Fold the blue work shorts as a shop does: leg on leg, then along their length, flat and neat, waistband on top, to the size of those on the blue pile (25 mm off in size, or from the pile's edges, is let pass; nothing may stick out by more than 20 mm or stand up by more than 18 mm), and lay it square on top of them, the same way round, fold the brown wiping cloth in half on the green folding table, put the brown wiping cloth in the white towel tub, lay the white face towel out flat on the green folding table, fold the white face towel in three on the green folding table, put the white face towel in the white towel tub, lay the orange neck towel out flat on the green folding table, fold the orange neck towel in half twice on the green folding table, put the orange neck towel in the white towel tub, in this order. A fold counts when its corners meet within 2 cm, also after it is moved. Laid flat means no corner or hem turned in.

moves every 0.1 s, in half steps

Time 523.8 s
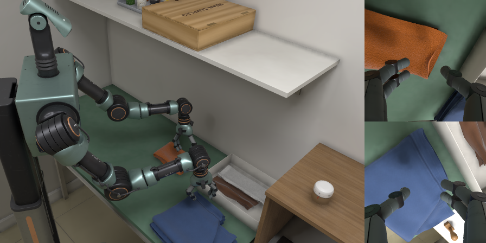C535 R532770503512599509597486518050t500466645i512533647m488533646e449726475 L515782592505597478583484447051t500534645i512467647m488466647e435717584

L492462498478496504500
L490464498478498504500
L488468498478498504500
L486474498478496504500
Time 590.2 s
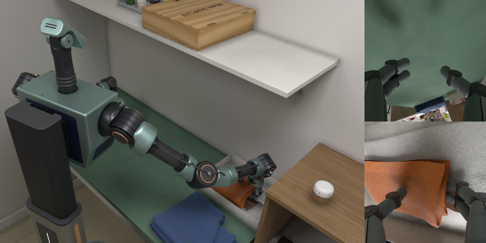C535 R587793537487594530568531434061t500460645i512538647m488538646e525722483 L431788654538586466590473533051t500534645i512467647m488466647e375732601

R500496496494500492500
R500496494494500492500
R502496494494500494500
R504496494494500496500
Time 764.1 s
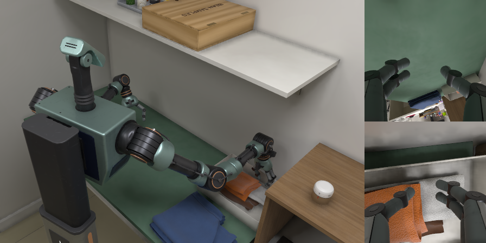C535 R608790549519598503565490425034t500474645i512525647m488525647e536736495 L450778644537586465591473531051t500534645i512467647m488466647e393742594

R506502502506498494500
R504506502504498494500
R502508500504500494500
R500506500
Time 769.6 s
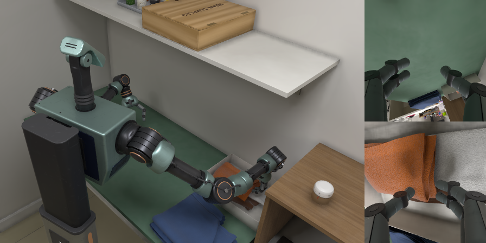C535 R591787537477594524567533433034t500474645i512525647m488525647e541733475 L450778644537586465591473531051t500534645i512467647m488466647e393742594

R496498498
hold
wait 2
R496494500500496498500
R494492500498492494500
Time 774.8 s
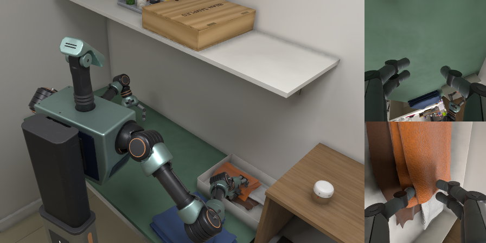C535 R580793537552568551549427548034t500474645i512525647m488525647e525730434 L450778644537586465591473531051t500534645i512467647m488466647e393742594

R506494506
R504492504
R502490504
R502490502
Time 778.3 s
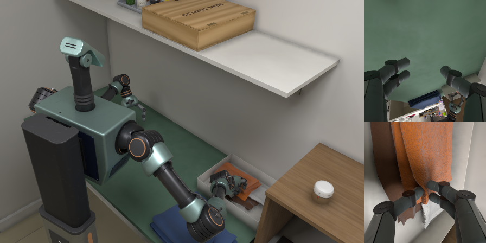C535 R579793536550571550550429550007t500488645i512510646m488513646e527728434 L450778644537586465591473531051t500534645i512467647m488466647e393742594

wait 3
Rt500499500m500501500
Ri500501501
hold
hold
R500494498
R500494496
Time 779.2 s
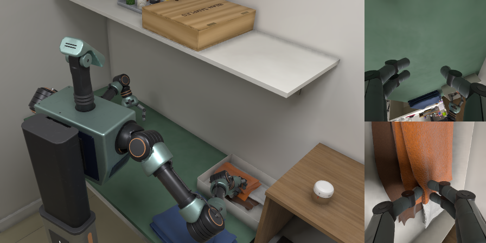C535 R579793536550571550550429550009t500487645i512512647m488514646e527728434 L450778644537586465591473531051t500534645i512467647m488466647e393742594

R500494494
R502492494
R502492496
R502494496
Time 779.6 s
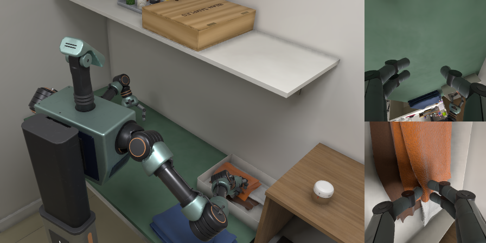C535 R580792535550571550550429550009t500487645i512512647m488514646e529725434 L450778644537586465591473531051t500534645i512467647m488466647e393742594

R502496494
R502498494
R500498494
R500496494
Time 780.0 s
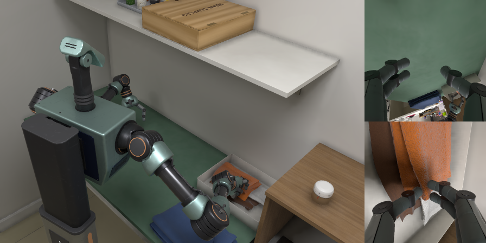C535 R581792534550571550550429550009t500487645i512512647m488514646e530723433 L450778644537586465591473531051t500534645i512467647m488466647e393742594

hold
hold
R498498500
hold
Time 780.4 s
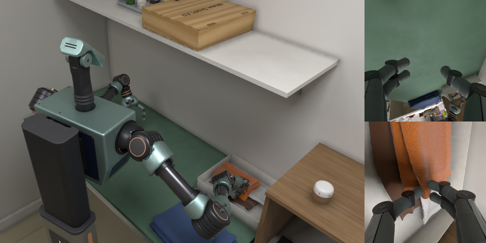C535 R581792534550571550550429550009t500487645i512512647m488514646e530723433 L450778644537586465591473531051t500534645i512467647m488466647e393742594

hold
R496498500
R494498502
R492496504
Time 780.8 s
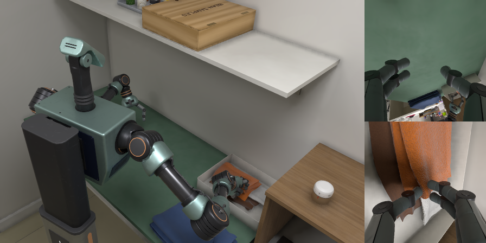C535 R580792535550571550550429550009t500487645i512512647m488514646e530724433 L450778644537586465591473531051t500534645i512467647m488466647e393742594

R492496504
R494496504
R494496502
R494498502
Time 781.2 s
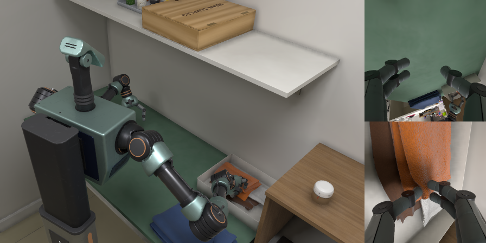C535 R579792536550571550550429550009t500487645i512512647m488514646e529725434 L450778644537586465591473531051t500534645i512467647m488466647e393742594

hold
hold
R498496498
hold
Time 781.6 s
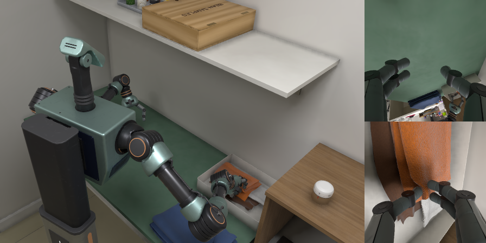C535 R579792536550571550550429550009t500487645i512512647m488514646e528726434 L450778644537586465591473531051t500534645i512467647m488466647e393742594

hold
Rt500501500i500499499m500499500
Rt500502500i500498499m500498500
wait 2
Rt500502500i500499500m500499500
Ri500499500m500499500
hold
Ri500498500m500498500
Rt500501500
hold
Rm500499500
Rt500502500i500498500m500499500
hold
Rt500502499m500498499
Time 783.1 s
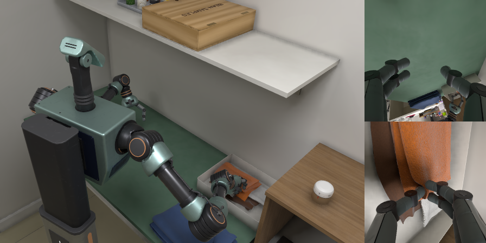C535 R579792536550571550550429550001t500491645i512508646m488510646e528726434 L450778644537586465591473531051t500534645i512467647m488466647e393742594

Rt500502499i500498499
Rm500498500
R500496496t500502499
R502494494
R504492492
R504492492
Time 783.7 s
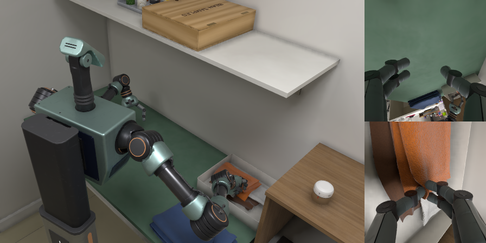C535 R580791535550571550550429550000t500491645i512508646m488509646e530723433 L450778644537586465591473531051t500534645i512467647m488466647e393742594

R504492492
R502494492
R502494494
R502494494
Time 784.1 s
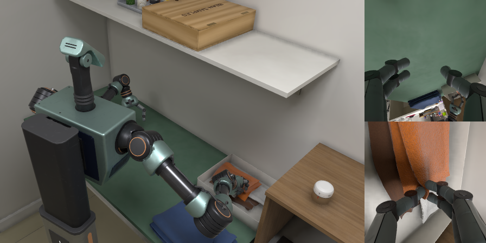C535 R581790534550571550550429550000t500491645i512508646m488509646e532719433 L450778644537586465591473531051t500534645i512467647m488466647e393742594

R504494494
R504496494
hold
R498498496
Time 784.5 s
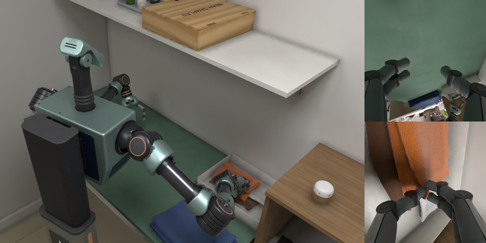C535 R582790533550571550550429550000t500491645i512508646m488509646e534717433 L450778644537586465591473531051t500534645i512467647m488466647e393742594

hold
hold
R498496496
R498496494
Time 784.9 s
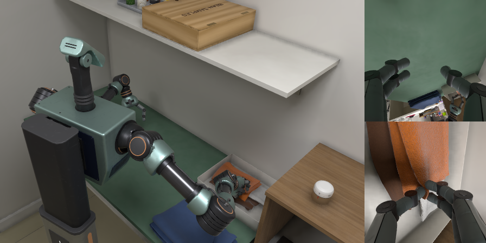C535 R582790533550571550550429550000t500491645i512508646m488509646e534716433 L450778644537586465591473531051t500534645i512467647m488466647e393742594

R498496494
R500498494
R500500494
R498500494
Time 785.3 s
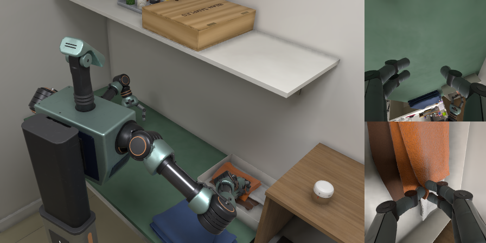C535 R582790532550571550550429550000t500491645i512508646m488509646e535715433 L450778644537586465591473531051t500534645i512467647m488466647e393742594

R498498494
hold
hold
hold
R498500498
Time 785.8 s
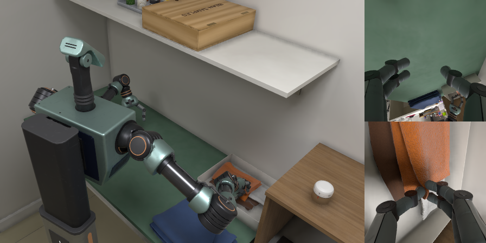C535 R582790531550571550550429550000t500491645i512508646m488509646e535714433 L450778644537586465591473531051t500534645i512467647m488466647e393742594

R496504496
R496508496
R496508494
R496506494
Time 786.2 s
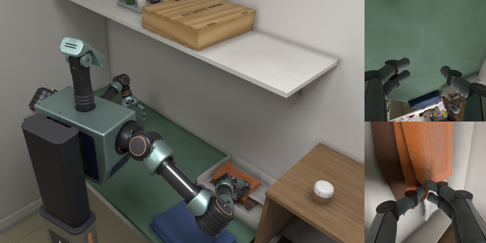C535 R582792531550571550550429550000t500491645i512508646m488509646e533717432 L450778644537586465591473531051t500534645i512467647m488466647e393742594

R496506496
hold
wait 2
Rt500500499i500499500m500500499
Rt500493500i500507500m500507500
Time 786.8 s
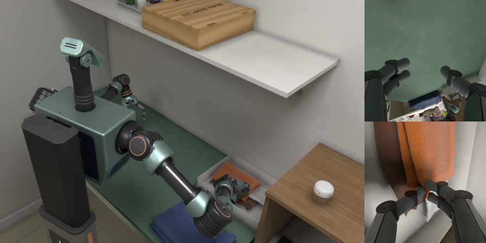C535 R582794531550571550550429550000t500491645i512508646m488509646e532719432 L450778644537586465591473531051t500534645i512467647m488466647e393742594

Rt500485501i500514501m500513501
Rt500484501i500516501m500515501
Ri500512500
hold
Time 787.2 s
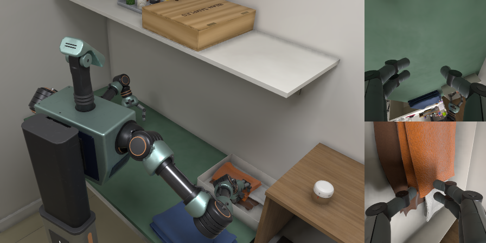C535 R582794531550571550550429550030t500476646i512522647m488523647e532719432 L450778644537586465591473531051t500534645i512467647m488466647e393742594

hold
hold
hold
R498494498498500500500
R500494498498500502500
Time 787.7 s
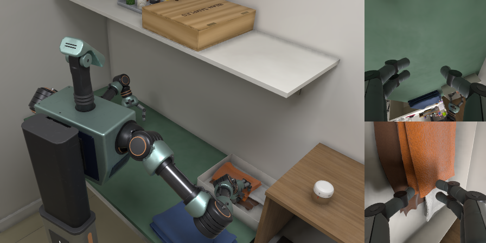C535 R582793531550571549550430550034t500474646i512525646m488525647e532718432 L450778644537586465591473531051t500534645i512467647m488466647e393742594

R500492500498500502500
R500492500498500502500
R498492500498500502500
R498494500498500504500
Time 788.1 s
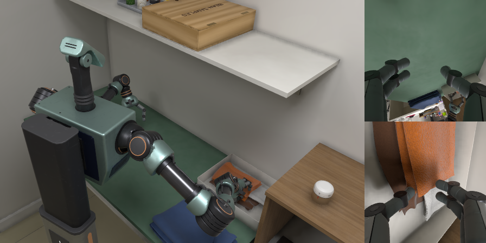C535 R582793531549573548552431551034t500474646i512525646m488525647e534717433 L450778644537586465591473531051t500534645i512467647m488466647e393742594

R500494500496500504500
R500494500
R500494500498500502500
R498494500498500502500
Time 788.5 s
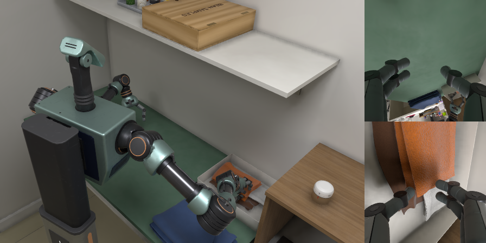C535 R583792531547575546553434553034t500474646i512525646m488525647e535716434 L450778644537586465591473531051t500534645i512467647m488466647e393742594

R498492500498500502500
R500492500498500502500
hold
hold
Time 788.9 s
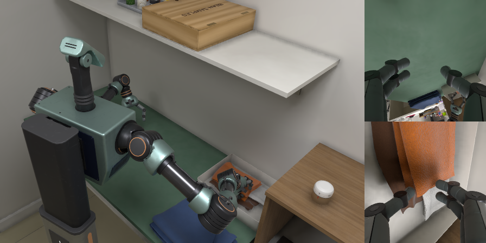C535 R583791531546576545554435554034t500474646i512525646m488525647e535716434 L450778644537586465591473531051t500534645i512467647m488466647e393742594

hold
R496498496496500504500
R496500496492500508500
R496500496488500510500
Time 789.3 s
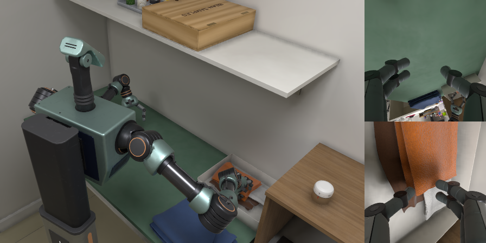C535 R583792531544579543556439555034t500474646i512525646m488525647e536716435 L450778644537586465591473531051t500534645i512467647m488466647e393742594

R494500496488500512500
R494496496488500512500
R494492496490500512500
R494484496492500508500
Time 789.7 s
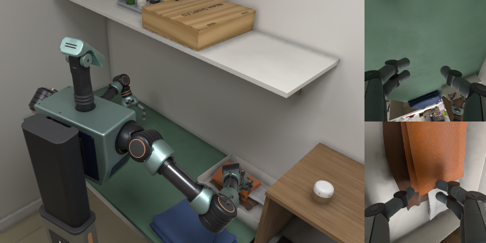C535 R582792530536586536561449560034t500474646i512525646m488525647e536718437 L450778644537586465591473531051t500534645i512467647m488466647e393742594

R496478498492500506500
R502474500490500510500
R504472504488500512500
R506470508488500512500
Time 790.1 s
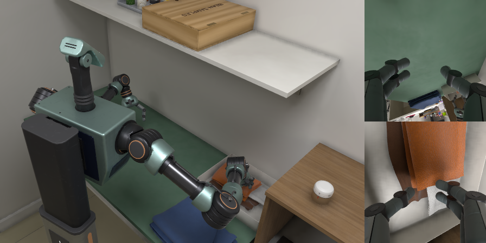C535 R582787531530591529564458564034t500474646i512525646m488525647e538717440 L450778644537586465591473531051t500534645i512467647m488466647e393742594

R506472508488500512500
R504482504494500508500
R500492500
hold
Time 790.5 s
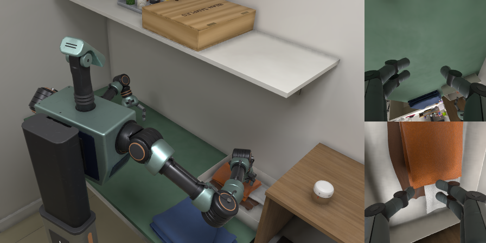C535 R583784532524594524567466566034t500474646i512525646m488525647e539721444 L450778644537586465591473531051t500534645i512467647m488466647e393742594

hold
hold
R504502504504500494500
R510508508510500488500
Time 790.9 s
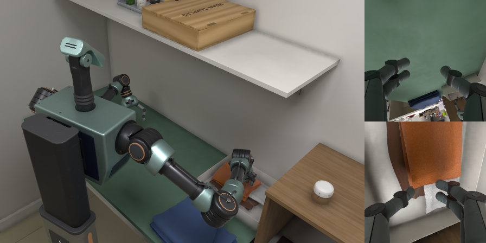C535 R584784532526593525566464566034t500474646i512525646m488525647e538722444 L450778644537586465591473531051t500534645i512467647m488466647e393742594

R510512506514500484500
R508514504516500484500
R504514500514500486500
R500514498510500490500
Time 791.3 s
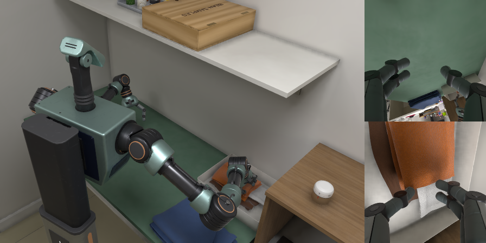C535 R586787534536587535562450561034t500474646i512525646m488525647e537721440 L450778644537586465591473531051t500534645i512467647m488466647e393742594

R498512496506500494500
R498512496
R498514494
R496514494
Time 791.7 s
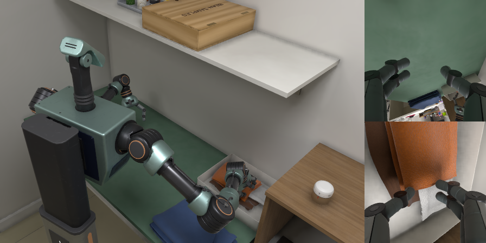C535 R587791533538585537560447560034t500474646i512525646m488525647e535723439 L450778644537586465591473531051t500534645i512467647m488466647e393742594

R496514496
R496512496
R496510498
R498510498
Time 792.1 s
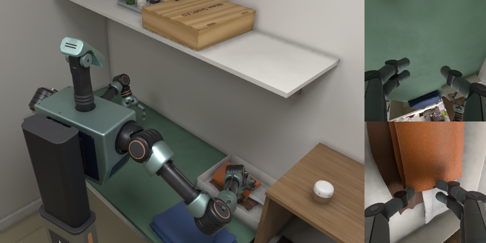C535 R586794533538585537560447560034t500474646i512525646m488525647e533726440 L450778644537586465591473531051t500534645i512467647m488466647e393742594

R498506498
R498504498
hold
hold
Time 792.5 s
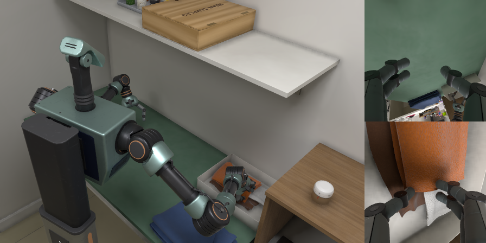C535 R586796532538585537560447560034t500474645i512525646m488525647e532728440 L450778644537586465591473531051t500534645i512467647m488466647e393742594

hold
R498492500
R498488500
R498484498
R496482498
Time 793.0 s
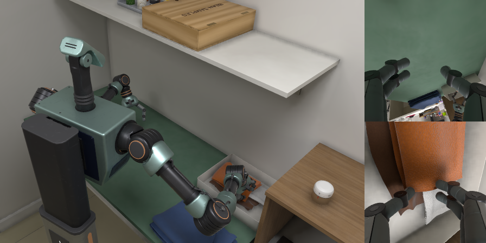C535 R586794533538585537560447560034t500474645i512525646m488525647e533726440 L450778644537586465591473531051t500534645i512467647m488466647e393742594

R496480498498500502500
R496480496
R496478498496500504500
R494476498494500506500
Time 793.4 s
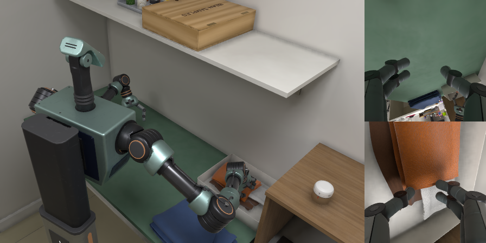C535 R586790532536586535561449561034t500474645i512525646m488525647e536721439 L450778644537586465591473531051t500534645i512467647m488466647e393742594

R494472498492500510500
R492470496488500512500
R488470494486500514500
R484470494486500514500
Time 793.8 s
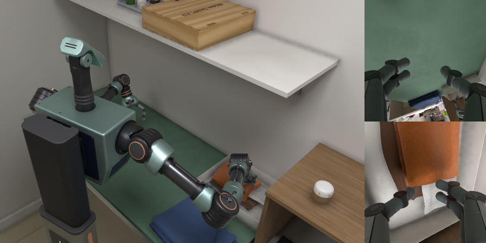C535 R584785532529592528565460564034t500474645i512525646m488525647e539719442 L450778644537586465591473531051t500534645i512467647m488466647e393742594

R488480496490500510500
hold
R496498498
hold
R498496498t500496500i500504500m500504500
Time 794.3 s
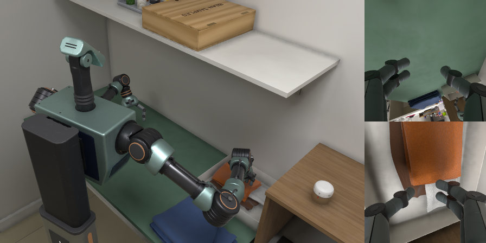C535 R583783531525594524567466566034t500474645i512525646m488525647e539719443 L450778644537586465591473531051t500534645i512467647m488466647e393742594

R498492500t500487500i500513500m500512500
R500486502t500480500i500520500m500520499
R500480504502502498500t500482500i500519500m500519499
R500472506
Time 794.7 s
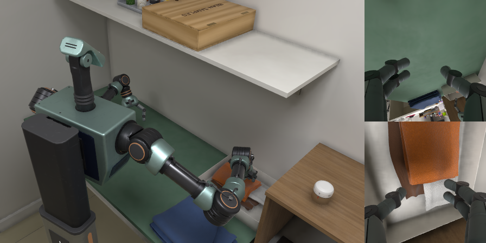C535 R583780532525594524567465565068t500457646i512542647m488542647e540718443 L450778644537586465591473531051t500534645i512467647m488466647e393742594

R498468506502502498500m500506500
R500464508502502498500t500498500
R500464510502502498500
R498464510502502498500
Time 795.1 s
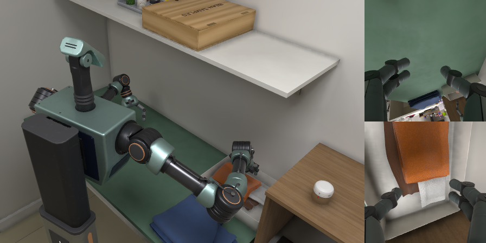C535 R584774534527593525568463564079t500452646i512547646m488548647e542715444 L450778644537586465591473531051t500534645i512467647m488466647e393742594

R496466510504502496500
R496466510504504496500
R496466510504504496500
R496464512504504496500
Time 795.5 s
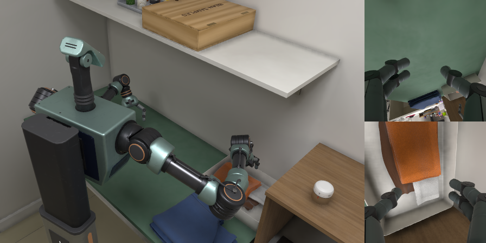C535 R584768537529592527568460562079t500452646i512548646m488548647e544711445 L450778644537586465591473531051t500534645i512467647m488466647e393742594

R496464512504504496500
R494466512502504496500
R492466512502504494500
R492468512504502494500
